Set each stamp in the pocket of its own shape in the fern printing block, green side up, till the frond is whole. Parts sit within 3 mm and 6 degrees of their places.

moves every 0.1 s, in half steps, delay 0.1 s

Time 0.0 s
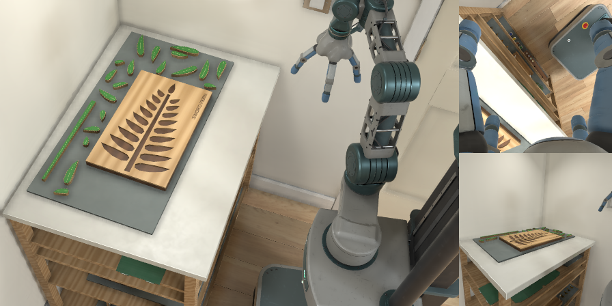C554 R592804545500600500489500401160t500407658i593500658m500593658r407500658e616748487

hold
R500494500e500494500
R500480500e500480500
R500464500e498464499
R500454500e498456496
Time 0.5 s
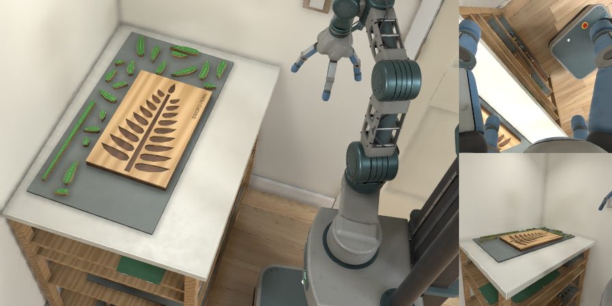C554 R592800545500600500489500401160t500407658i593500658m500593658r407500658e616744486

R500456500e502458501
R500470500e502470504
R500488500e501488503
Re500498500
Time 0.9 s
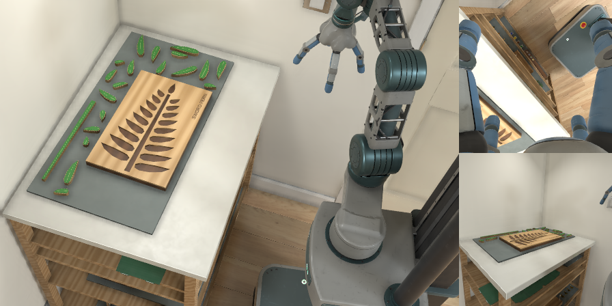C554 R592794545500600500489500401160t500407658i593500658m500593658r407500658e616738487

hold
hold
R482502480500504500500e511502505
R459504459500508500500e522504506
R443506440500510500500
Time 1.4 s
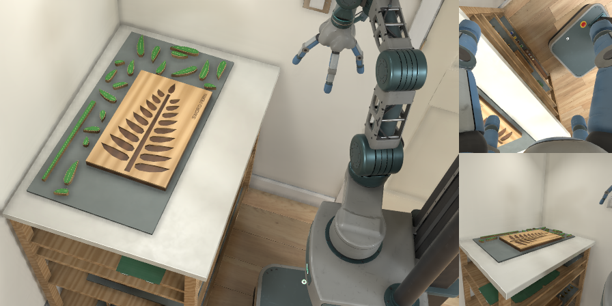C554 R590794544500600500488500401160t500407658i593500658m500593658r407500658e617738487

R432510426499512502500
R420514416499514502500
R410516408497516501500e494512482
R406516401497518501500
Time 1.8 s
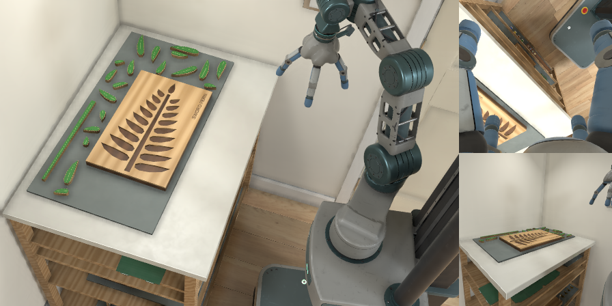C554 R577796530500600501479501402160t500407658i593500658m500593658r407500658e619740487

R405514398499518502500
R404512400499516502500
R405512403499516502500
R405512403499516502500
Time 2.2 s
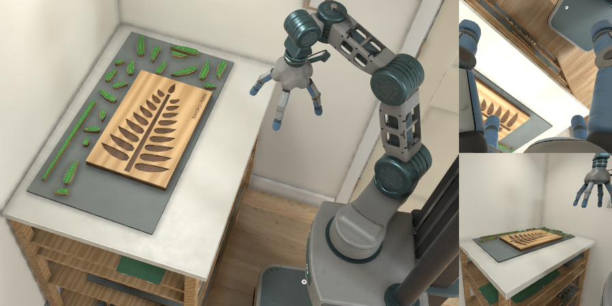C554 R557798509501600501466501406160t500407658i593500658m500593658r407500658e613742483

R406514401499518502500
R406512401499518502500
R405512403499516502500
R406512404499516502500
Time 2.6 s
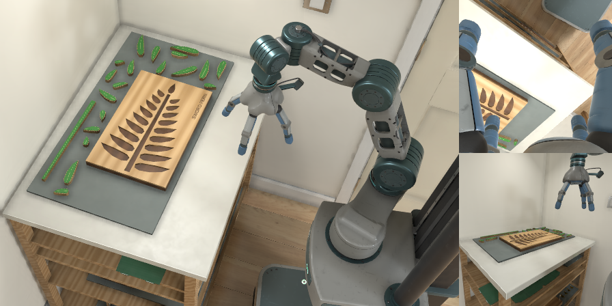C554 R537801489501600501454501411160t500407658i593500658m500593658r407500658e601745479

R406512404499516502500
R407510402499516502500
R405510403499516502500
R405510403501518503500
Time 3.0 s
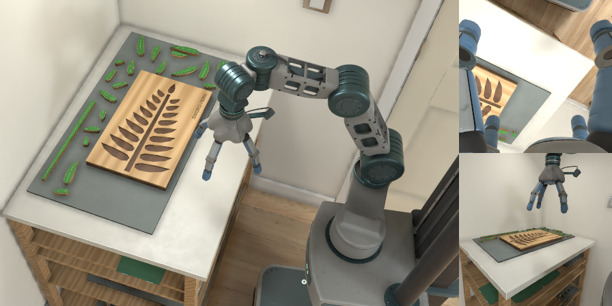C554 R517804468501600500443500418160t500407658i593500658m500593658r407500658e584747475

R406510404501518503500
R408510405501516503500
R409508410501514503500
R423506423499514502500
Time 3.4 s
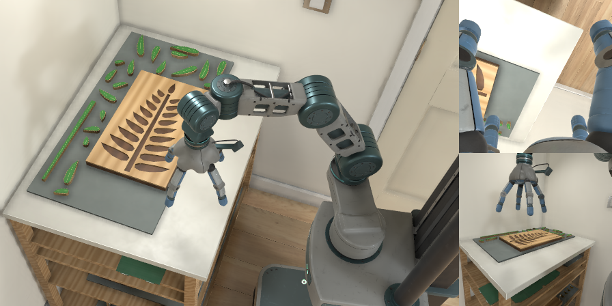C554 R497806447501600500433500426160t500407658i593500658m500593658r407500658e564750467

R444504443499510502500
R466500468501506503500
R486498489
R496498500
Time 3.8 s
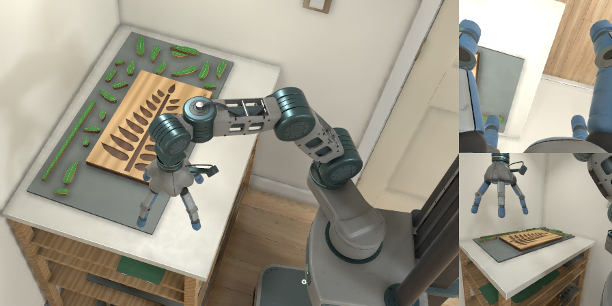C554 R485808434501600500428500431160t500407658i593500658m500593658r407500658e551751459

hold
hold
hold
hold
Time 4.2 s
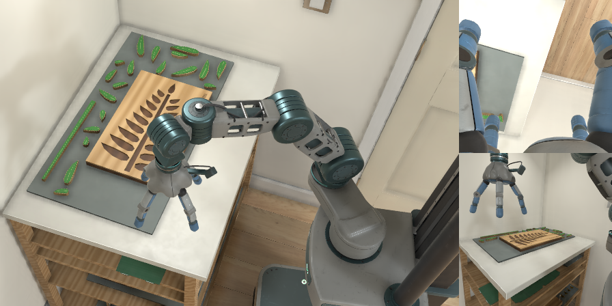C554 R484808434500600500427500431160t500407658i593500658m500593658r407500658e550752459

Ri505500498r495500498
Ri515500493r485500493
Ri525500485r475500485
hold
Ri514500490r486500490
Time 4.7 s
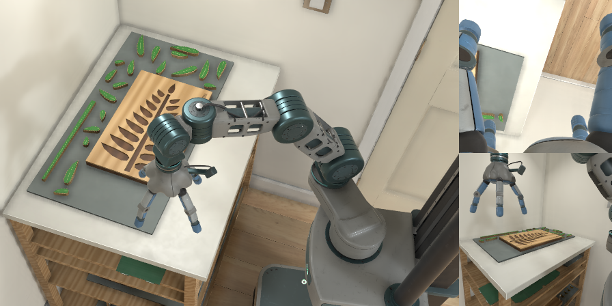C554 R484808434500600500427500431160t500407658i607500651m500593658r393500651e550752459

Ri510500492r490500492
hold
hold
hold
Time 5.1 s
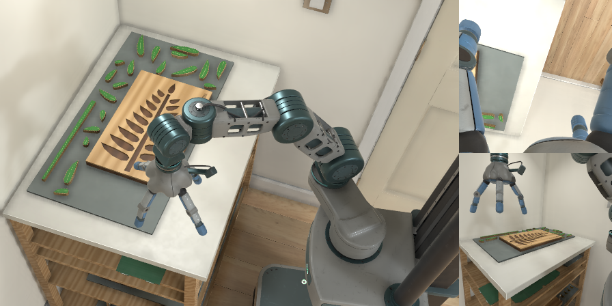C554 R484808434500600500427500431160t500407658i623500639m500593658r377500639e550752459

B495500498
B487500495
B479500492
R504496500500500500500 B470500488
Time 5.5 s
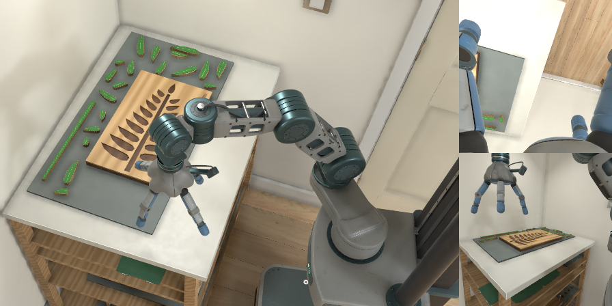C554 R486808435500600500427500432160t500407658i624500638m500593658r376500638e553752459

B462501485
B455501482
B448501481
R500500500 B442501479
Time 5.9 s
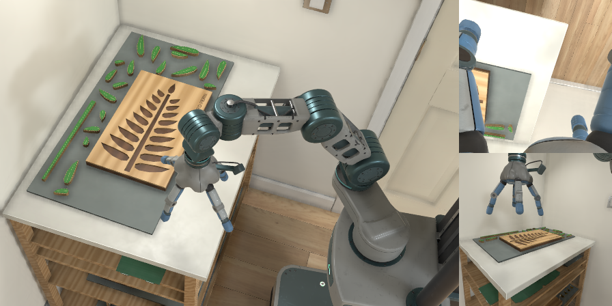C554 R503808439500600500424500435160t500407658i624500638m500593658r376500638e570752460

B438501477
B435502475
B433502474
R502500501 B431502475
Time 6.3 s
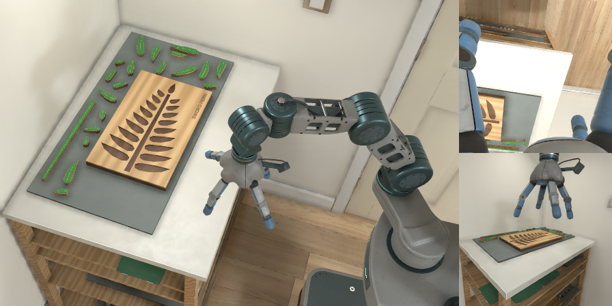C554 R534808444500600500419500441160t500407658i624500638m500593658r376500638e607752460

B431502476
B433502475
B436501477
B440501479
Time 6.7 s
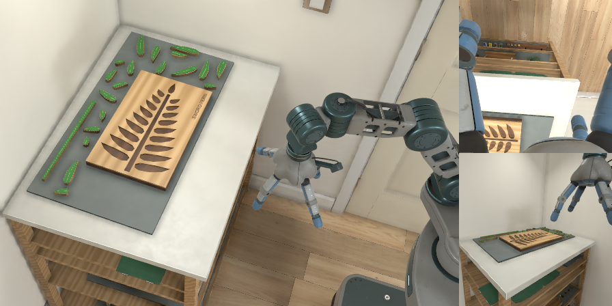C554 R562808446500600500415500447160t500407658i624500638m500593658r376500638e632752457

B444501479
B450501480
B457501484
B465501487
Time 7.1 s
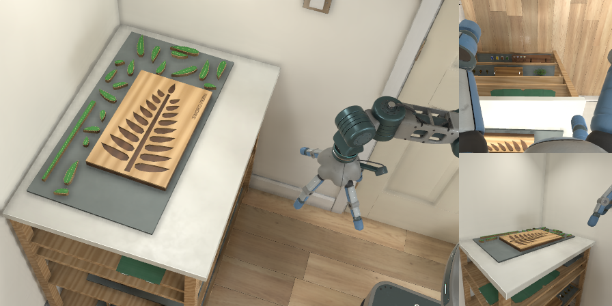C554 R588808447500600500412500453160t500407658i624500638m500593658r376500638e658752453

B473500491
B481500494
B490500496
B500500495
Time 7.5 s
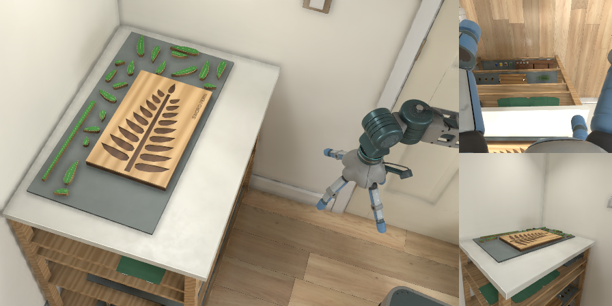C554 R601808446500600500411500455160t500407658i624500638m500593658r376500638e671752450

B510500489
B521500477
B532499465
B542498454
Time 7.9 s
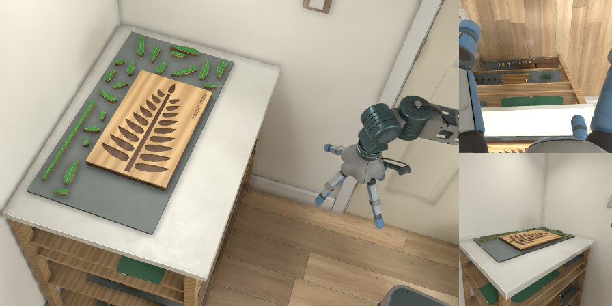C554 R599807451500600500409500458160t500407658i624500638m500593658r376500638e669752453

R498502503 B550498447
B556497442
B561496436
R502500504 B564496433
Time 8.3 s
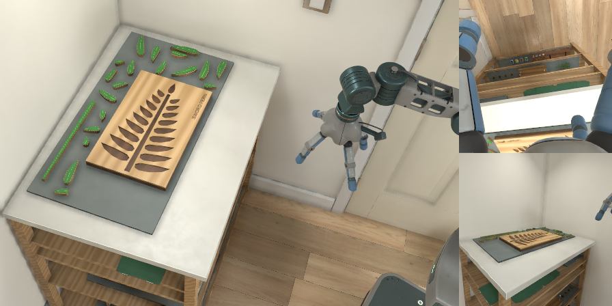C554 R589808482500600500404500473160t500407658i624500638m500593658r376500638e659752473

B565496434
B565496434
R500500500 B562496436
B557497441
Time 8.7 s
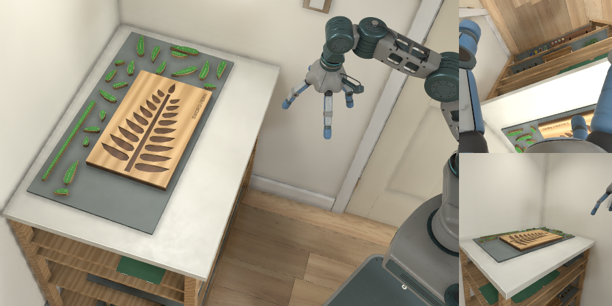C554 R584808524500600500400500493160t500407658i624500638m500593658r376500638e651752501

B551497448
B543498456
R501498498 B534498467
R500498496 B524499478
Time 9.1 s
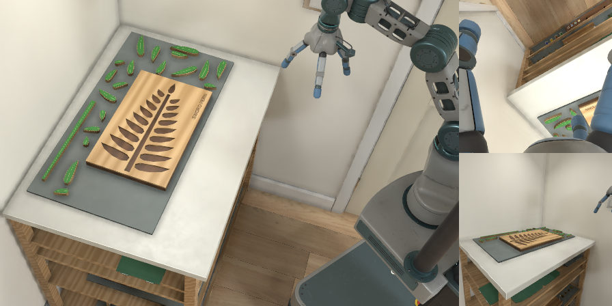C554 R586808558500600500401500510160t500407658i624500638m500593658r376500638e649752524

B513499489
R498498496 B506499500
B509500512
B519500525
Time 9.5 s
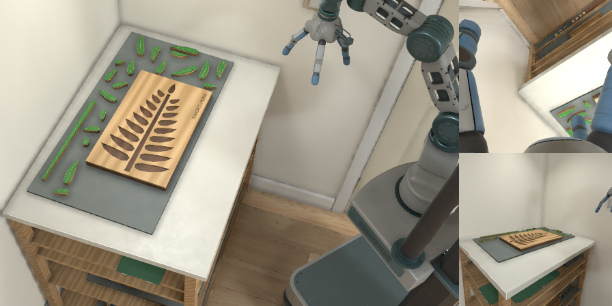C554 R587808567500600500401500514160t500407658i624500638m500593658r376500638e648752531

B530500538
B540501550
R497500498 B548502561
B554503569
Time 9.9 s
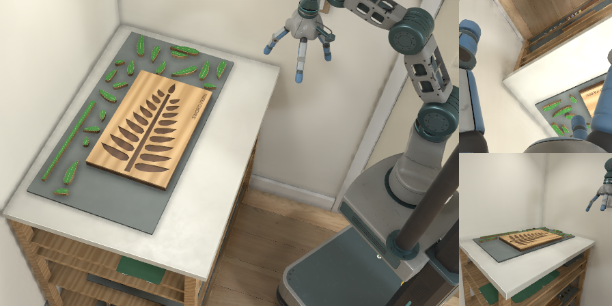C554 R569808569500600500400500504160t500407658i624500638m500593658r376500638e633752538

B559504574
B562505577
B563505577
B563505575
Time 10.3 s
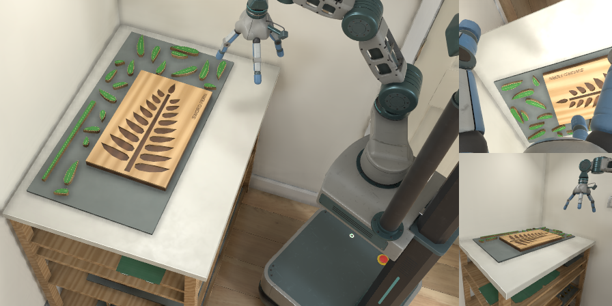C554 R532808564500600500402500483160t500407658i624500638m500593658r376500638e601752548

B560504571
B555504565
B548503557
B540502546
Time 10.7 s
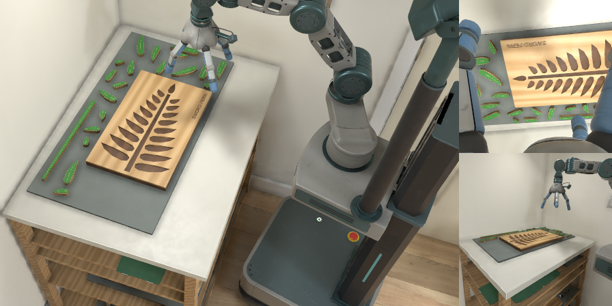C554 R495808552500600500408500461160t500407658i624500638m500593658r376500638e566752551

B531502535
R503498502 B521501524
B510501510
R505498503
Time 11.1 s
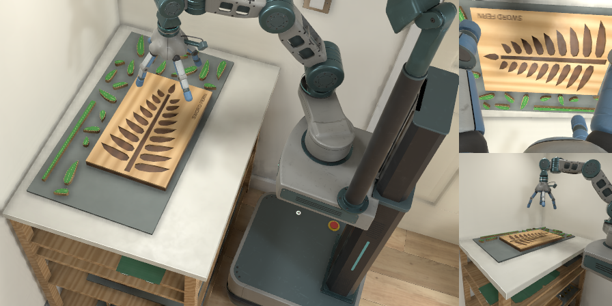C554 R476808542500600500413500450160t500407658i624500638m500593658r376500638e546752550

hold
R500500500
hold
hold
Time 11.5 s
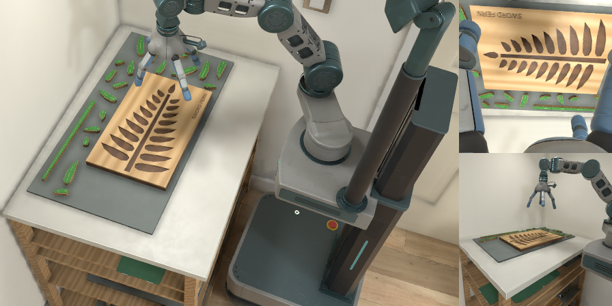C554 R476808542500600500413500451160t500407658i624500638m500593658r376500638e547752550

hold
B502500502
B512500511
B523500522
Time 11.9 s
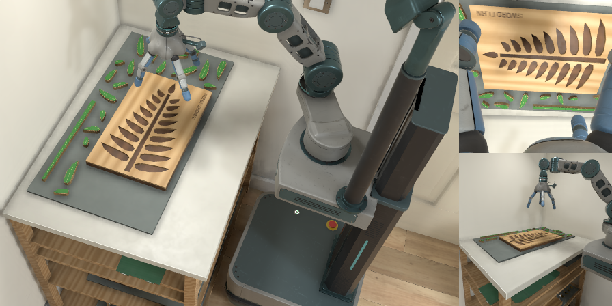C554 R476808542500600500413500451160t500407658i624500638m500593658r376500638e546752550

R494504499 B528501525
B521500516
hold
hold
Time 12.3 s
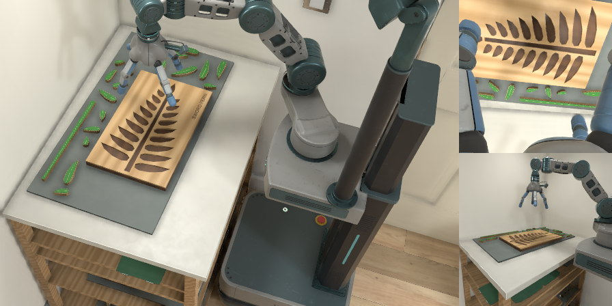C554 R463808536500600500417500445160t500407658i624500638m500593658r376500638e534752549

hold
hold
R500502516500516500500t500501500m500499500 B500500500
R506500536500536500500
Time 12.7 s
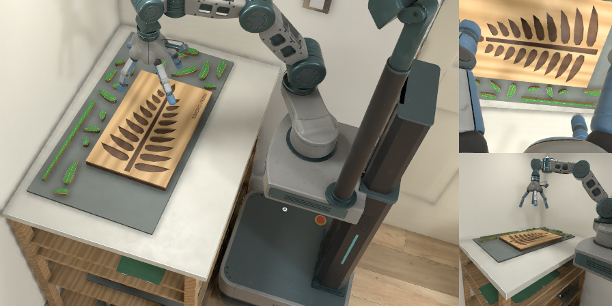C554 R464808537500600500416500445160t500407658i624500638m500593658r376500638e534752549

R507502558500558500500
R508504572500572500500
R509504578500580500500e516518524
R510504581500580500500e510522527
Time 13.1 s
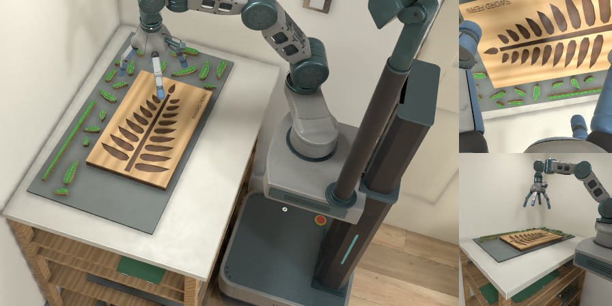C554 R466809550500600500401500489160t500408658i624500638m500592658r376500638e538753554

R509504578500580500500e507516527
R508504580500580500500e505500522
R508504580500580500500e505488522
R509506578500580500500e499492521
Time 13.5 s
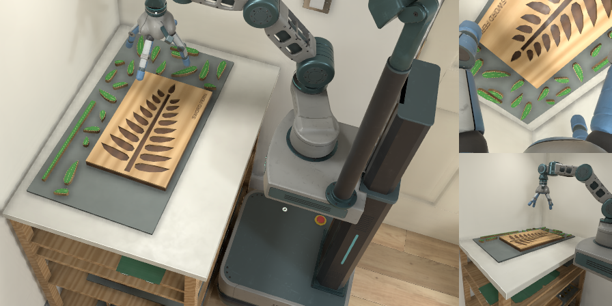C554 R468809565500600500408500540160t500408658i624500638m500592658r376500638e538754558

R509506578500578500500
R510506572502572501500
R508506556502556501500
R504504535503538499500
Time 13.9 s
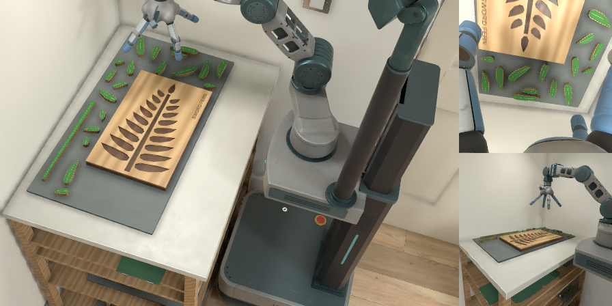C554 R470810581500600499445501584160t500408658i624500638m500592658r376500638e538755563

R502502520501518498500
R500502504500504500500
hold
hold
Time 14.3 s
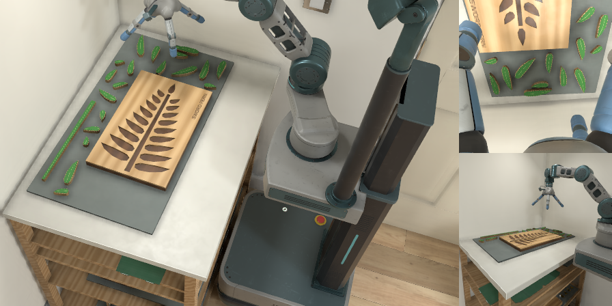C554 R470811586501600500461501592160t500408658i624500638m500592658r376500638e537755564

R491522511500496500500
R481548528498492499500
R470578550495486497500
R461598561495482497500
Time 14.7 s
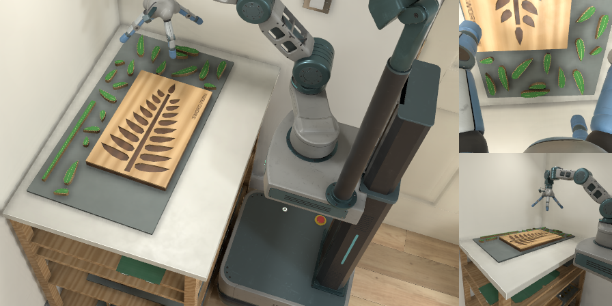C554 R468815589501600499458501591160t500408658i624500638m500592658r376500638e535760566

R458612566495480497500
R458612566495480497500
R461608565495482497500
R464600560497484498500
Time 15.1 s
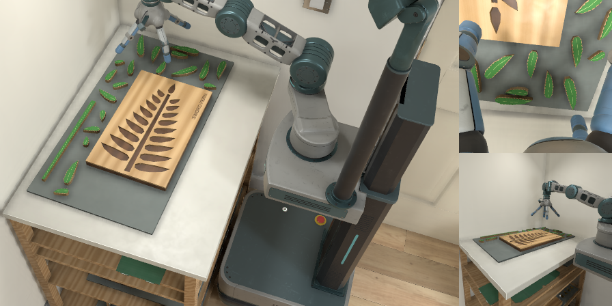C554 R460837602504600495446507584160t500408658i624500638m500592658r376500638e521783576

R469578547497486501500e448570516
R479554531497490501500e457544505
R488526516
R495508504
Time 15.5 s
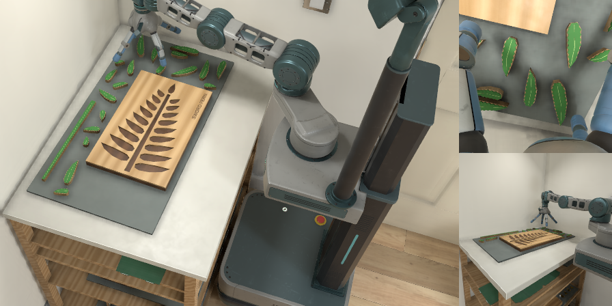C554 R454854612506599492438511578160t500408658i624500638m500592658r376500638e510799580

hold
R500500500
hold
R500512500
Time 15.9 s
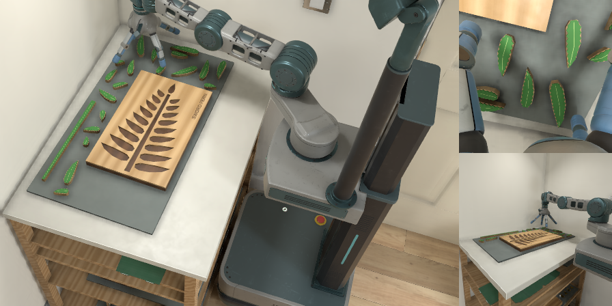C554 R454855613506599492438510578160t500408658i624500638m500592658r376500638e509800580

R503524499
R500534500e495520492
R500538500
R498534499
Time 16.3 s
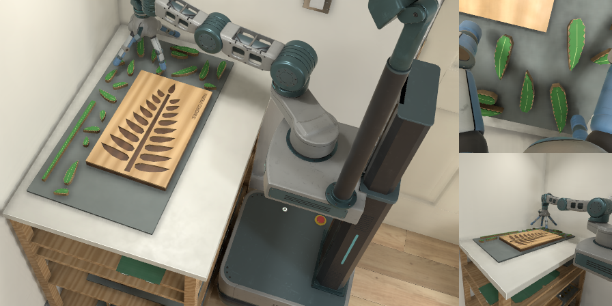C554 R454860613506600492438510578160t500408658i624500638m500592658r376500638e508803579

R503526499e494518494
R507512497e497504493
R510504492
R514500492
